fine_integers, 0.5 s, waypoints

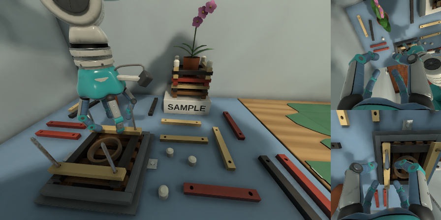R 400 -14 78, 1 1 -100, -24 97 1, 54, tips 0 -34 123, 34 0 123, 0 34 123, -33 0 123. L 537 62 328, 0 0 -100, 0 -100 0, 43, tips 0 28 123, 28 0 123, 0 -28 123, -28 0 123. Base. Head -25 33. Camera 158 -38 245, 76 -35 -54, -42 -91 0
39994,-1384,7818,-3718,31095,98,5439,0,-3375,12328,3401,0,12338,0,3404,12341,-3336,0,12327,53734,6154,32755,-31396,-20,-50,4343,0,2848,12328,2835,0,12270,0,-2835,12270,-2832,0,12270,0,0,0,-4357,5748

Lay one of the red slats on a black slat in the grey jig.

37343,-5727,12705,-3734,31101,85,5881,0,-3590,12316,3592,0,12345,0,3599,12345,-3553,0,12329,53730,6163,32759,-31397,-21,-48,4379,0,2857,12257,2867,0,12279,0,-2865,12279,-2865,0,12279,0,1,-2,-4340,5741
